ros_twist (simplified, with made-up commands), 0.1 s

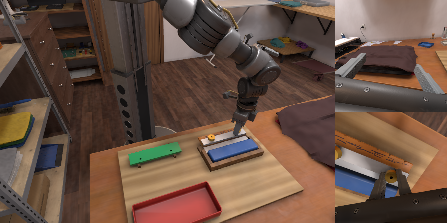R 529 -99 820, 0 0 -100, 4 100 0, 24. L 529 296 968, 93 -36 -7, -36 -86 -37, 110. Base. Camera 579 -706 1364, -42 65 -64, 84 54 0

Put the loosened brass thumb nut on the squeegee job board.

right_twist: {linear: {x: 0.001, y: 0.000, z: 0.003}, angular: {x: 0.00, y: -0.01, z: 2.16}}
right_gripper: {position: 0.014}
left_twist: {linear: {x: 0.000, y: 0.000, z: 0.000}, angular: {x: 0.00, y: 0.00, z: 0.00}}
left_gripper: {position: 0.110}
cmd_vel: {linear: {x: 0.000, y: 0.000}, angular: {z: 0.00}}
